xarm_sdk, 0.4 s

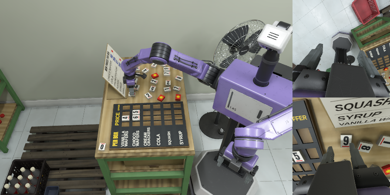R 215 -681 75, 2 -1 -100, -71 -70 -1, 43. L 500 100 404, 0 0 -100, 0 -100 0, 94. Base. Camera 984 149 1262, -49 -45 -75, -64 77 -5
right.set_servo_cartesian([215.1, -680.8, 74.5, -179.5, -0.9, -45.6])
right.set_gripper_position(390)
left.set_servo_cartesian([500.3, 100.3, 403.5, 179.9, -0.1, 0.0])
left.set_gripper_position(850)
base.move(0.0, 0.0, 0.0)

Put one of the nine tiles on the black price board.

right.set_servo_cartesian([205.7, -693.0, 56.1, -179.9, 0.0, -56.6])
left.set_servo_cartesian([500.1, 100.2, 403.8, 180.0, 0.0, 0.0])
